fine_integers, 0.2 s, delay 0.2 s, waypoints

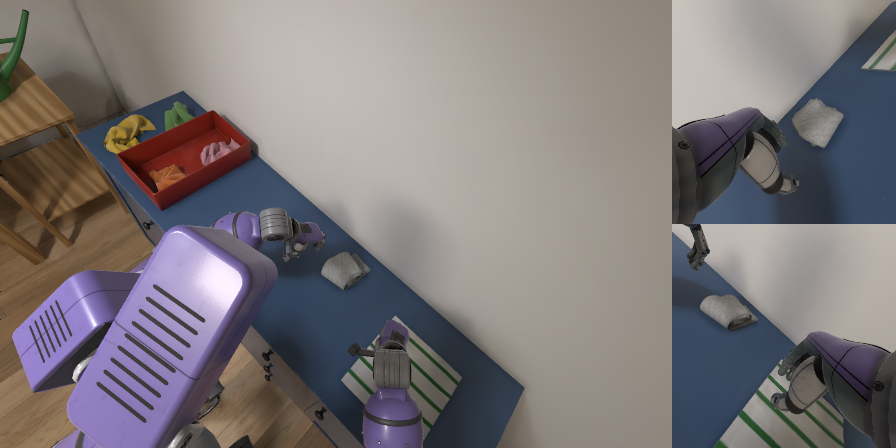R 533 -137 122, 0 0 -100, 94 34 0, 28, tips 15 25 124, 21 68 125, 4 69 125, -12 69 122. L 544 200 103, 0 0 -100, -98 17 0, 46, tips 15 -17 124, 21 -77 125, 4 -77 125, -13 -78 122. Base. Camera 198 -126 1000, 45 33 -83, 76 -63 16
53275,-13701,12249,-18039,-25709,43,2828,1502,2519,12427,2095,6824,12512,391,6869,12536,-1244,6858,12178,54426,19984,10260,-20169,24070,-22,4564,1523,-1657,12428,2105,-7711,12520,418,-7730,12494,-1262,-7767,12164,0,0,0

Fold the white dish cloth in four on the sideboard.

53226,-13695,12274,-18070,-25687,73,2860,1496,2527,12426,2098,6809,12508,435,6980,12509,-1292,6929,12164,54401,19901,10304,-20169,24068,-14,4600,1493,-1490,12469,2109,-7714,12518,421,-7735,12491,-1259,-7771,12160,302,-6833,309
